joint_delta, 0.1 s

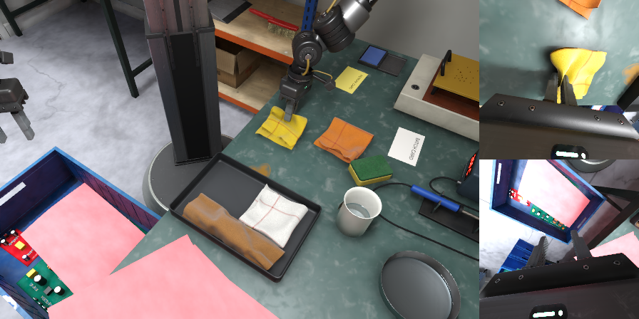R joints 64 64 -107 122 -55 -35 -38, 334 -383 209, 11 0 -99, 4 100 0, 45. L joints 22 50 -95 104 -14 -44 -31, 232 273 32, 13 -14 -98, 67 -71 19, 8. Torso joints 945. Base. Camera 898 -17 741, -60 13 -79, 21 98 0

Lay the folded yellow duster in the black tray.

L508503506518473484520497 B500500500
